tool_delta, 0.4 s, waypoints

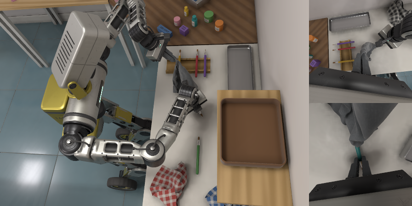R -5 1192 574, 16 98 11, 86 -19 47, 10. L -94 982 725, 54 84 -6, -40 19 -89, 2. Base. Camera 1222, -15 88 46, 98 17 0

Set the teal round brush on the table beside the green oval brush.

R470497494500498512498 L497500508499498502502
